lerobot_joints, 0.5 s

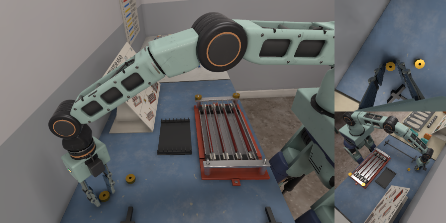R joints -10 75 -3 43 3 63 46, 701 107 27, -1 0 -100, -62 -78 0, 40. Torso joints 403. Base. Camera 451 459 564, 8 -82 -57, -100 -4 -8
{"j1.pos": -9.9, "j2.pos": 74.6, "j3.pos": -2.6, "j4.pos": 43.3, "j5.pos": 3.2, "j6.pos": 62.5, "j7.pos": 46.3, "grip.pos": 29, "t1.pos": 403.1, "forward.pos": 0.0, "left.pos": 0.0, "turn_left.pos": 0.0}

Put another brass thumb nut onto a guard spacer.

{"j1.pos": -9.9, "j2.pos": 74.3, "j3.pos": -2.6, "j4.pos": 44.0, "j5.pos": 3.2, "j6.pos": 62.2, "j7.pos": 45.9, "grip.pos": 15, "t1.pos": 403.0, "forward.pos": 0.0, "left.pos": 0.1, "turn_left.pos": 0.0}
